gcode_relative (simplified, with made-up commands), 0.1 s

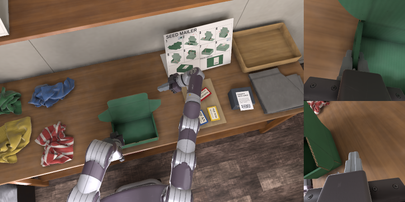R 626 -270 163, 13 78 -61, 94 -29 -18, 0. L 462 35 47, 61 1 -79, 0 -100 -1, 13. Base. Camera 95 -93 1390, 36 -9 -93, -24 -97 0

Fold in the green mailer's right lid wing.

T1 G91 G1 X-1.4 Y-1.7 Z-0.3 A0.2 B-0.3 C0.0 S0.0
T2 G91 G1 X0.0 Y0.0 Z0.0 A0.0 B0.0 C0.0 S8.3
